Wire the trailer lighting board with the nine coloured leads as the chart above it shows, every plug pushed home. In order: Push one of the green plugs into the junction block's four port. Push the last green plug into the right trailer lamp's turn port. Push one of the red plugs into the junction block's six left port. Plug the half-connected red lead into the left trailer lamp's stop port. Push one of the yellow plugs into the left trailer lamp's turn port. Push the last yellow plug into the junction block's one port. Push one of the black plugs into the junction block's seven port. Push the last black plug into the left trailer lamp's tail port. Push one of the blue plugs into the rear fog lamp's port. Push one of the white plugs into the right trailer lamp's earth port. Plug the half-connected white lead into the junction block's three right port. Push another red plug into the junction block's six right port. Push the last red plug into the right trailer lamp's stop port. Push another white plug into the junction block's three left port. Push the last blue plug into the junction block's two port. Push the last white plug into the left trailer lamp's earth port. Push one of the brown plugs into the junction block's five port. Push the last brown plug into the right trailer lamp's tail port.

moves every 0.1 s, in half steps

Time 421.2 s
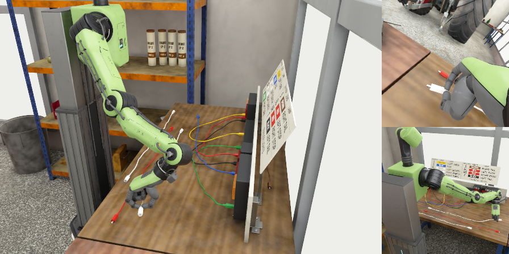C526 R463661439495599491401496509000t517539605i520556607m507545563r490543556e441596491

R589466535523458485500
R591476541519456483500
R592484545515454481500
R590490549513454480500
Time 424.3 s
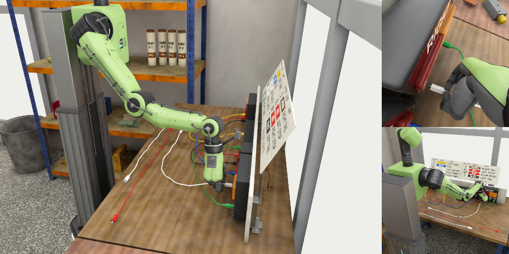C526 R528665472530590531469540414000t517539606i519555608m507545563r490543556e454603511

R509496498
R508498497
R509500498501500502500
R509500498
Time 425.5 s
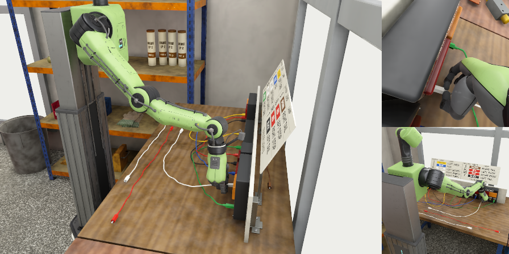C526 R531665471530590533469542415000t516540606i521555608m507545563r490543556e458598510

R506494501
R498496501
R490498500497500500500
R483500501497500500500
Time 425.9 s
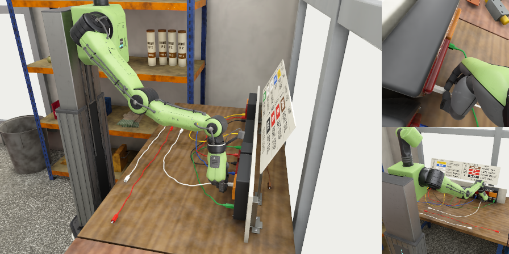C526 R530664471530590532470541414000t516540606i519555608m507545563r490543556e457599511

R478502504496500501500t503511494i502490494
R478500507t503510495i502491495
R478500507498500501500t502506497i501494497
R480500507498500501500
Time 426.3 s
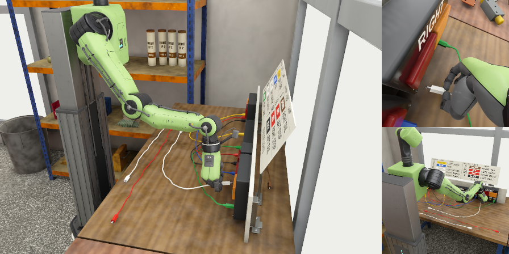C526 R525664472530591530469539413000t516540607i520555608m507545563r490543556e451605511

R484500505498500501500
R488500504
hold
hold
hold
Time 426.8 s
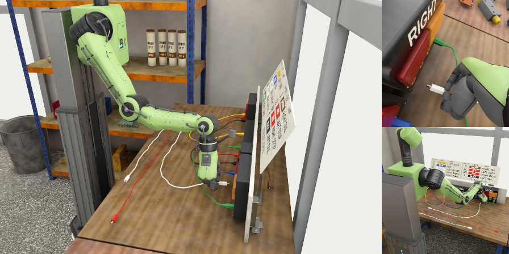C526 R523664473529591529469538413000t516539607i519555608m507545563r490543556e448607511

hold
R509502496501500502500
R517504492505500504500
R522502493506500505500
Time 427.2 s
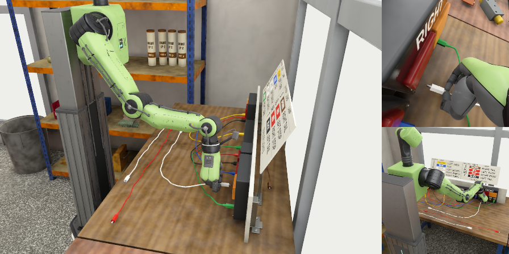C526 R525665472528591531468539414000t516539607i519555608m507545563r490543556e452604511

R519502495506500505500
R515500496505500504500
R510498497504500502500
R509498498503500500500
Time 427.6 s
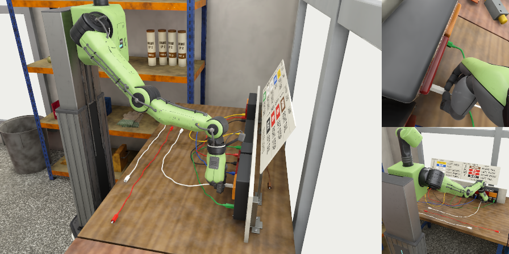C526 R529665471526590535467542415000t516539607i519555608m507545563r490543556e459597510

R507500500
R506500498
R506498498
R506498498502500499500
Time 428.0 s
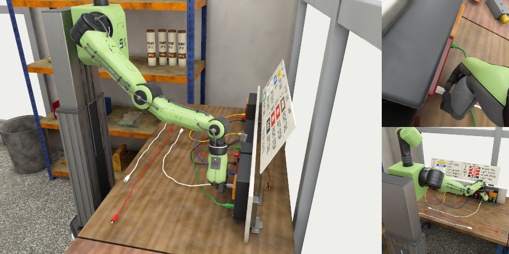C526 R530665471526590535467543416000t516539607i519555608m507545563r490543556e461595510

R507498500
R510498500t502508496
R512498499t503509495i502492496
Rt503510495i502491495
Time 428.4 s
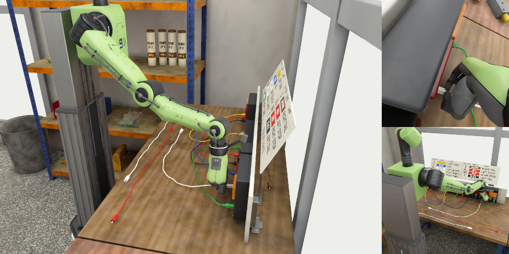C526 R530666471526590536467543416000t515540606i519555608m507545563r490543556e462592510

Rt504511494i502489494
Rt504512493i502488493
R510494500t504513492i502487492
hold
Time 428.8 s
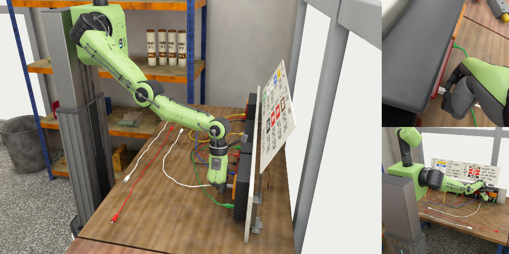C526 R530665471526590536467543416000t515540606i519555608m507545563r490543556e463592510

hold
R504496499
R500496500
R493496500497500500500
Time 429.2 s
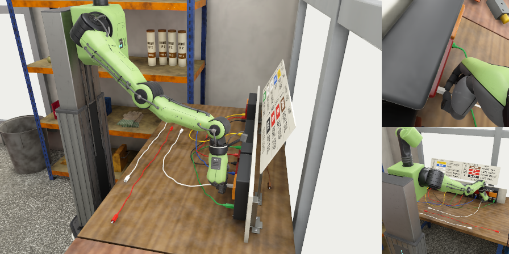C526 R530665471526590535467543416000t515540607i519555608m507545563r490543556e461594510

R488498501
R484498502497500502500
R482498503t503509494i502491495
R484498505t502506497i501494497
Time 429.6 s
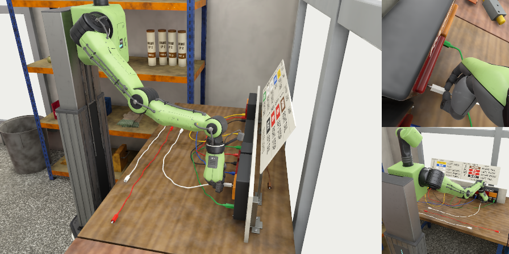C526 R527665472525591534467541415000t516540607i519555608m507545563r490543556e457599510

R485500506498500501500
R485498506497500500500
R483498508
R488498504498498501500
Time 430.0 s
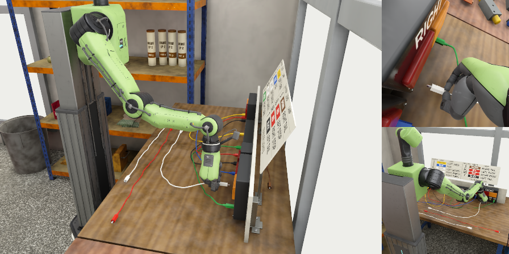C526 R523664473525591532467539414000t516539607i519555608m507545563r490543556e452604511

hold
R501500502500500500500
hold
hold
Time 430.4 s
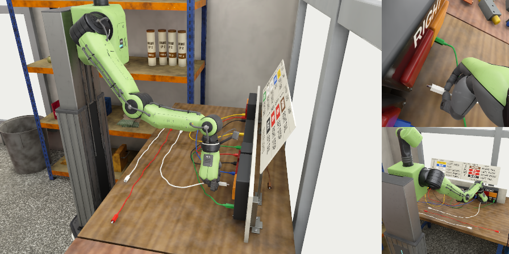C526 R523664473525591532467539414000t516539607i519555608m507545563r490543556e452604511

R512498496502500499500
R522496493503498500500
R528496494504498499500
R524496495
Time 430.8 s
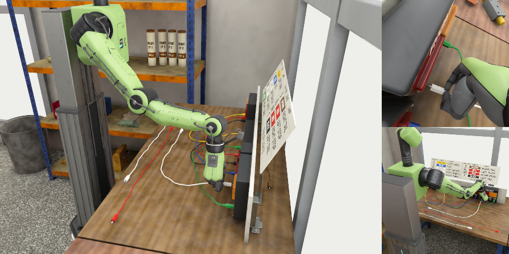C526 R528664472525591534468541415000t516539607i519555608m507545563r490543556e457599510

R515496496503500500500
R508496497
R506498498
R507500500
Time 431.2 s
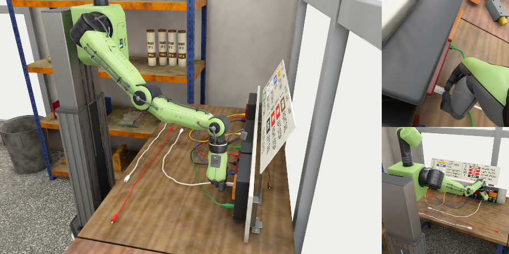C526 R530663471525590536468542415000t516539607i519555608m507545563r490543556e460595510

R507500500502500499500
R507498500
R507498500t502507496
R509498498t503508495i502492496
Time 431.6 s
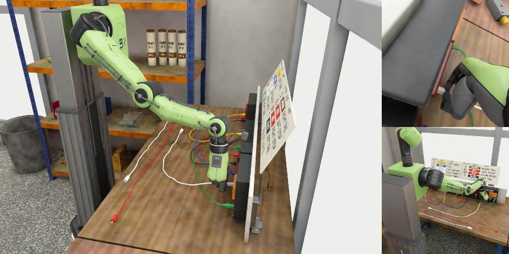C526 R530664471525590536468543416000t515540607i519555608m507545563r490543556e462593510

R509498498t503510494i502491495
Rt504511494i502490494
Rt503512493i501488493
Rt504513492i502487492
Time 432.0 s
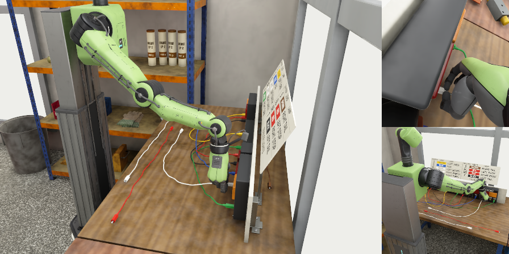C526 R530664471525590537468543416000t516540607i521555609m507545563r490543556e462592510

hold
hold
hold
R509496498499500498500
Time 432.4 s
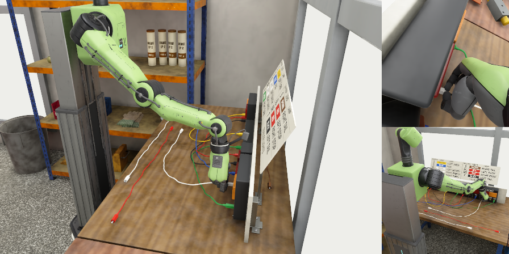C526 R531664471525590537468543416000t515540607i519555608m507545563r490543556e463592510

R513496498500500497500
R516494498
R518492497499498496500
R520492497499498496500
